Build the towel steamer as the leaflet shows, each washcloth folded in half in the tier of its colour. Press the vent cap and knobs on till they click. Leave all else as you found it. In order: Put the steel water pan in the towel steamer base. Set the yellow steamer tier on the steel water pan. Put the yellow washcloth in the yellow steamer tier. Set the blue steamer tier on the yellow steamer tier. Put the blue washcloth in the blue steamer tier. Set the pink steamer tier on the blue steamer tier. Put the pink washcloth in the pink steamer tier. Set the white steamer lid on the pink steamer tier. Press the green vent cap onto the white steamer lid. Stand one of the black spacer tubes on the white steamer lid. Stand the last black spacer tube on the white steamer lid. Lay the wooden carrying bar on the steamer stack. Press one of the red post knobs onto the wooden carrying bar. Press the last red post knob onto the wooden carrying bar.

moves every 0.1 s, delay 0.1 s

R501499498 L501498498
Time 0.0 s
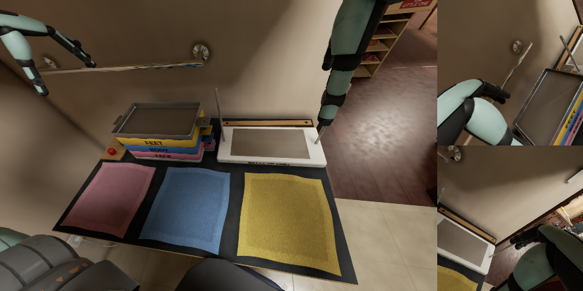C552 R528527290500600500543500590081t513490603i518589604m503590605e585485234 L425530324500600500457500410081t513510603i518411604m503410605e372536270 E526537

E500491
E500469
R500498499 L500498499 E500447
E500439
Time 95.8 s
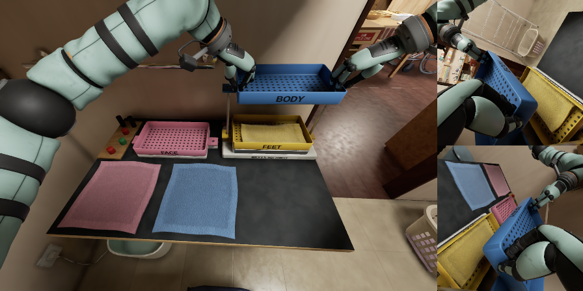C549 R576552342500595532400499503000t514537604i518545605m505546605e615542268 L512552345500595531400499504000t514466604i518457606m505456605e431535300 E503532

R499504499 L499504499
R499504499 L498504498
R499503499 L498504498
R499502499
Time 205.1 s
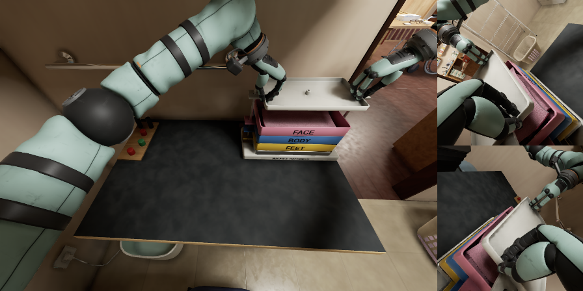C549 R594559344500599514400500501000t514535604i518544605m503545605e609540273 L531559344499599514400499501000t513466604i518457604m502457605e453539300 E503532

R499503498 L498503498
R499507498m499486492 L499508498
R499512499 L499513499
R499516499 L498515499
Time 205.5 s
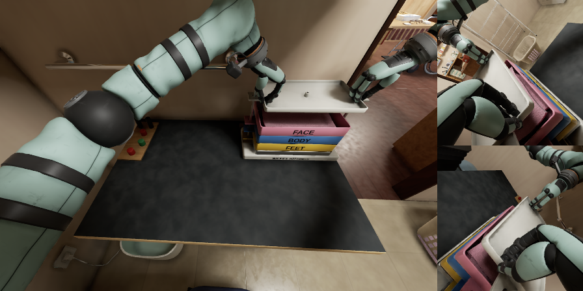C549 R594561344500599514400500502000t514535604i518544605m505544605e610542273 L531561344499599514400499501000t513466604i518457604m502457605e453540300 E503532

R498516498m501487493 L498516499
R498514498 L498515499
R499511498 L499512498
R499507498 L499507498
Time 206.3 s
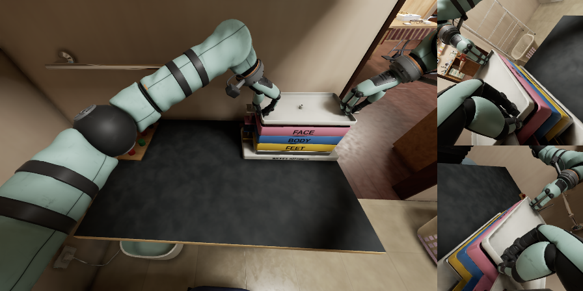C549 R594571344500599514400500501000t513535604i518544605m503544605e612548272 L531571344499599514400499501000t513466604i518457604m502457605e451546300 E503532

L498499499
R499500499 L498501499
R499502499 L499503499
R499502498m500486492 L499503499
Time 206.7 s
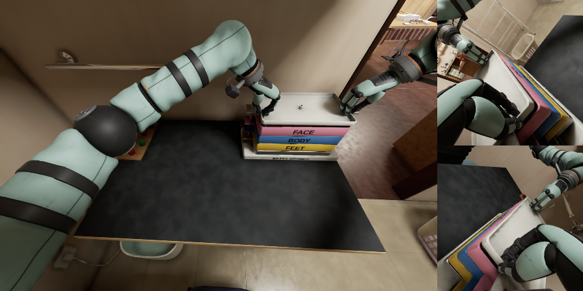C549 R594571345500599514400500501000t514535604i518545605m505544605e611548272 L531572344499599514400499501000t513466604i518457604m502457605e451547301 E503532

R499502498 L499502499
R499503498 L499502498
R498503498m501487493 L498503498
R499503499 L498504499
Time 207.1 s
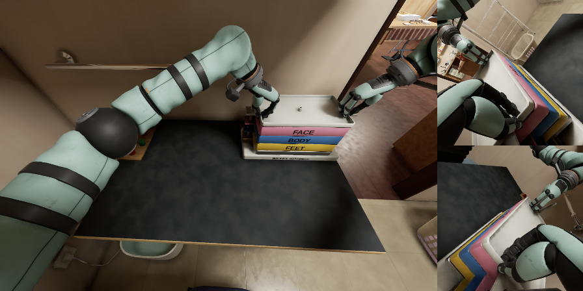C549 R594573345500599514400500501000t513535604i518544605m502544605e612549272 L531573344499599514400499501000t513467604i518458604m502457605e451548301 E503532

R499498499 L499499499
Rm500487492
L499499500
hold
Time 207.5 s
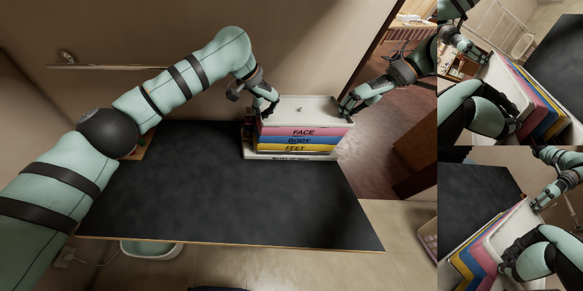C549 R594573345500599514400500501000t514535604i518544605m505544605e612549272 L531573344499599513400499501000t513467604i518458604m502457605e451548301 E503532

hold
Rm502488493
R499499499t504529483i498482490m502490494 Lt505472485i498515492m502512493
Rt501513495i499492497m501496498 Lt502487495i499506497m501505497
Rt500499500i500501500m499500500 Lt500501500i500499500m499500500
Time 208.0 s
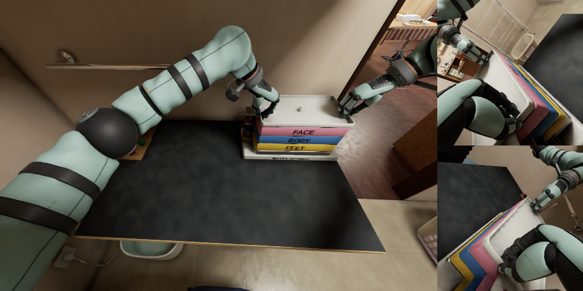C549 R594573345500599514400500501000t513535604i518544605m503544605e612549272 L531573344499599514400499501000t513467604i518457604m503457605e451548301 E503532

Rt500499500i500501500m499501500 Lt500501500i500499500m499499500
Rt500498500i500502500m499501500 Lt500502500i500498500m499498500
Rt500498500i500502500m500502500 Lt500502500i500498500
Rt500496500i500505500m500505500 Lt500504499i500495500m500495499
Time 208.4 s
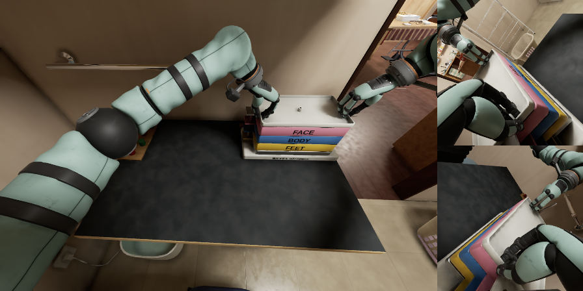C548 R594573345500599514400500501001t513532605i518546605m502546606e612549272 L531573345499599514400499501002t513469604i518456604m502454605e451548301 E503532

Rt500493500i500509500m501507499 Lt500505500i500491501m501493500
Rt500495500i500510500 Li500490501
Ri500510501m501503500 Lt500502501i500489502
Ri500507501 Li500491502
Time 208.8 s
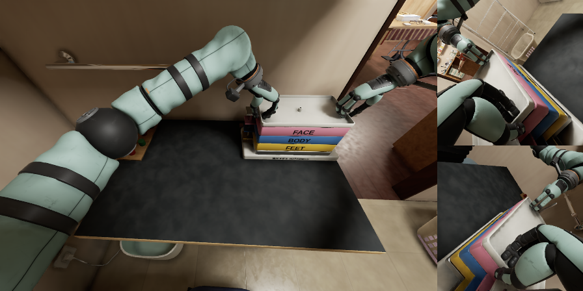C549 R594573345500599514400500501013t513527605i518553604m503552605e612549272 L531573345499599514400499501012t512474604i518450604m502448605e451548301 E503532

Ri500505501 Li500492501m501500500
Li500493501
Ri500502501 Li500494501
Li500496502
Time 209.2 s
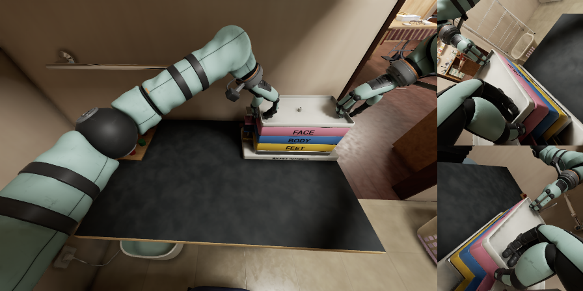C548 R594573345500599514400500501016t513526604i518557605m503553605e612549272 L531573345499599514400499501016t513474605i517444605m504447605e451548301 E503532

R499498499i500501501 L499499499t500503500i500494502m500497501
R499492498i500500501 L499493498t500508500i500488501m500491500
R498483497i500499500 L499485497t500514500i500481499m500486500
R499478488500501500500i500496500 L490480491499496499500t500513500i500489499m500488500
R499478477499502500500i500496499 L478481483499490498500i500497499m500492500
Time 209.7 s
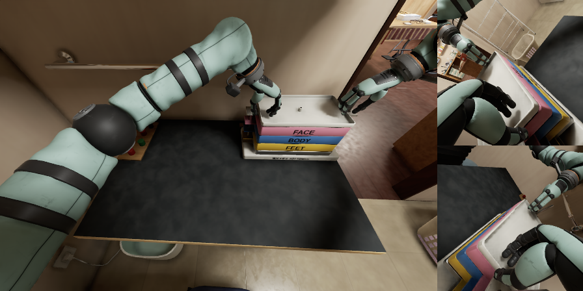C549 R594569343500599513400500501016t513526604i518557606m503553605e612547271 L531569343499599513400499500036t512483605i517431606m503438605e451546300 E503532

R499484470499503500500 L469487478498486497500i500503500
R499491468499503500500 L465494477497484497500i500504500
R500495472498502501500i500499500 L462499480497484497500
R501496478498502501500 L460502485497485498500
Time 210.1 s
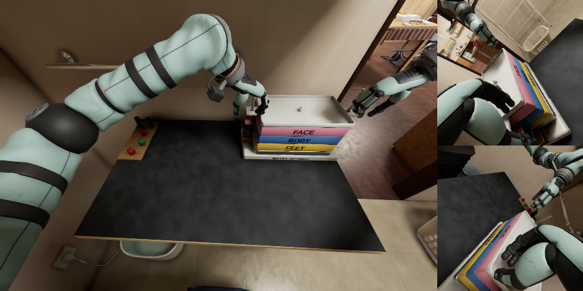C548 R594564332501599512400500505014t513526604i518553605m503553605e620545262 L518565335500599511402503479044t512489605i517432605m503432605e433545301 E503532

R500497485 L458504491497486499500
R499498491 L456505496497487499500
R499498495 L456505499498488499500
R499498496 L456506500498489500500
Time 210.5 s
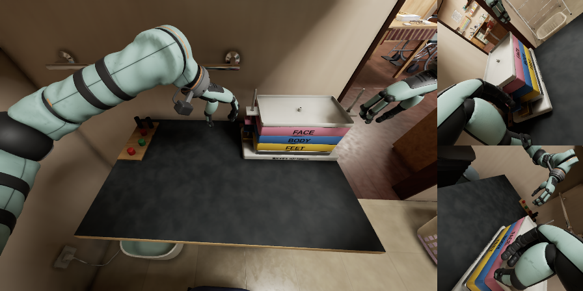C549 R595563326500599511400500506014t513526605i518553605m503553605e624545255 L500568332501600508409504459044t512489605i517432605m503432605e414546296 E503532

R499498496 L457506500498489500500
R499498496 L457506500498489500500
R499497496 L457506500499489500500
R499497496 L457506500499489500500
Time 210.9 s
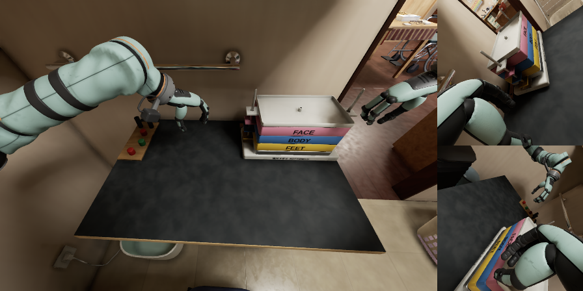C549 R595563325500599511400500506014t513526605i518553605m503553605e625544254 L481571333500600506417503444044t512489605i517432605m503432605e399546288 E503532

L457506500498489500500
R499498497 L457506500498489500500
R499498496 L458506500499489500500
R499498496 L457506501499489500500
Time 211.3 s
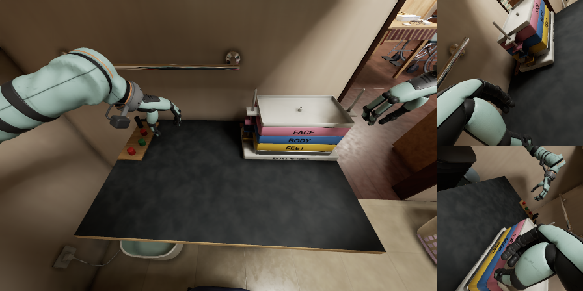C549 R595562324500599511400500506014t513526605i518553605m503553605e625544253 L462574333500600504428503431044t512489605i517432605m503432605e386545277 E503532

R499498496 L458505500498489500500
R500498496 L458506500498489500500
R500498496 L457506500499489500500
L457506501499488500500
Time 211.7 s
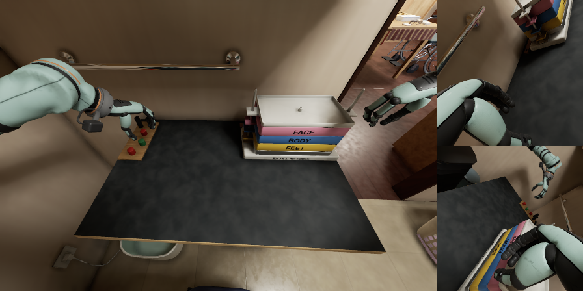C548 R595562323500599511400500506014t513526605i518553605m503553605e626544252 L444577334500600502440501420044t512489605i517432605m503432605e377542266 E503532

R499498497 L458507501499489500500
R500498497 L458508501499489500500
R500499496 L459509502500489500500
L459510503500490500500
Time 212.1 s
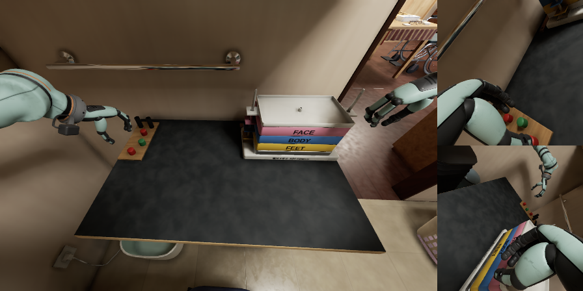C548 R595562322500599511400500506014t513526605i518553605m503553605e627544252 L425581335501600500455500411044t512489605i517432605m503432605e372538255 E503532

R500498497 L459511504500490500500
R499498497 L460511504500491501500
R499499497 L459511503500491501500
R500499497 L459511503500490500500
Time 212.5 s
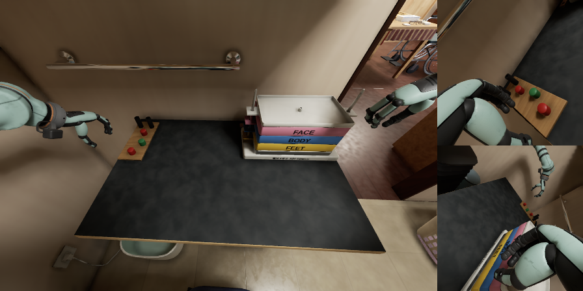C548 R594562321500599511400500506014t513526605i518553605m503553605e627543251 L407587337501600500468500405044t512489605i517432605m503432605e370535248 E503532

R500498496 L460511503500490500500
L460511504500490501500
R500499497 L459511504500490501500
R500499497 L460511503500491501500
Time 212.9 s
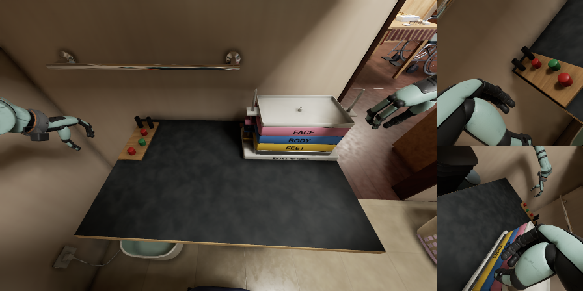C548 R594562320500599511400500506014t513526605i518553605m503553605e627543250 L389592340501600500483500401044t512489605i517432605m503432605e370535246 E503532

L466508503501492500500
R500498498 L475506502501494500500
R500499498 L487503500500497501500
L496500499
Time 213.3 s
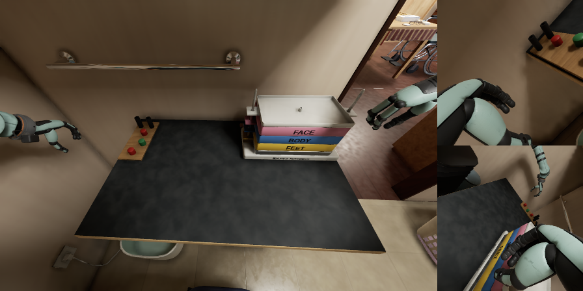C548 R594562320500599511400500506014t513526605i518553605m503553605e628543249 L376596341501600500493500400044t512489605i517432605m503432605e369537246 E503532

hold
hold
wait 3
R501499499 L502498499
hold
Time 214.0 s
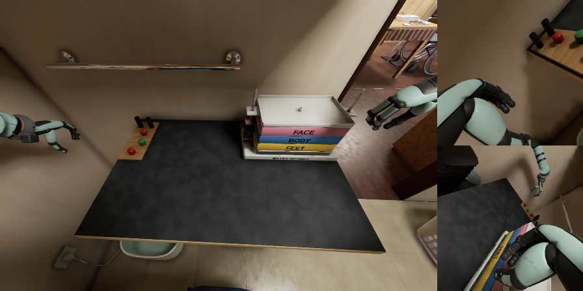C548 R594562320500599511400500506014t513526605i518553605m503553605e628543249 L376596341500600500494500400044t512489605i517432605m503432605e369537246 E503532

hold
L500499499
hold
B501498500
B503490500
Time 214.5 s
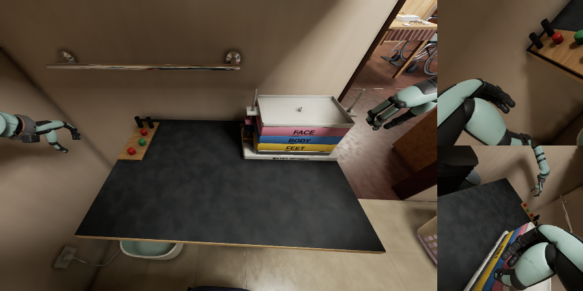C548 R594562320500599511400500506014t513526605i518553605m503553605e628543249 L376596341500600500494500400044t512489605i517432605m503432605e369537246 E503532

R502499499 B507477500
B511464501
B514453501
B516446500
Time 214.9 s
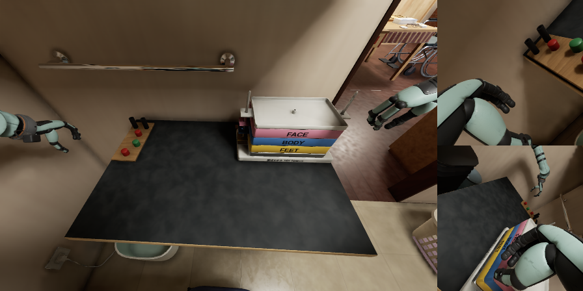C548 R596561320501599511400500506014t513526605i518553605m503553605e630543250 L377597342501600500494500400044t512489605i517432605m503432605e371537247 E503532

B517443500
B517443501
B516447501
B513455500
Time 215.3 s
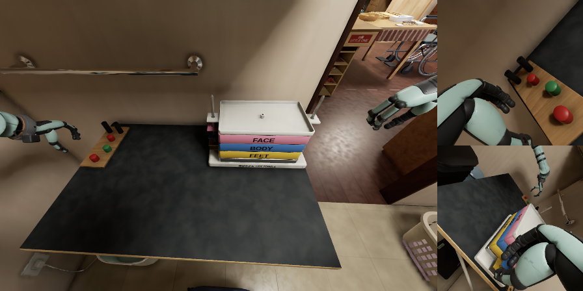C549 R594562320500599511400500506014t513526605i518553605m503553605e627543249 L376596341500600500493500400044t512489605i517432605m503432605e369537246 E503532

B510465500
B507477500
hold
hold
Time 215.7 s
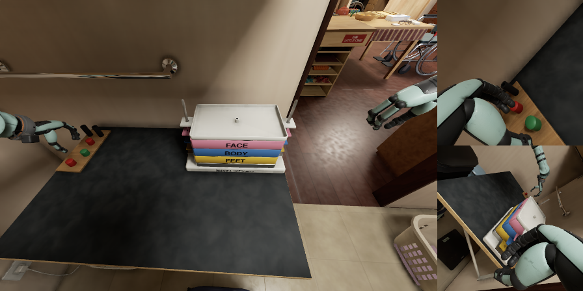C549 R594562320500599511400499506014t513526605i518553605m503553605e626543249 L375596341499600500494500400044t512489605i517432605m503432605e367537245 E503532

hold
hold
hold
hold
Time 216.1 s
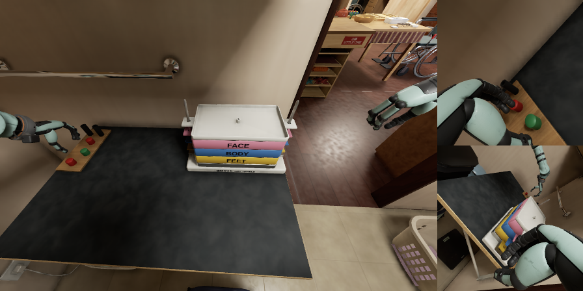C548 R595562320501599511400500506014t513526605i518553605m503553605e629543249 L377597341500600500494500400044t512489605i517432605m503432605e370537246 E503532

hold
hold
hold
E507495
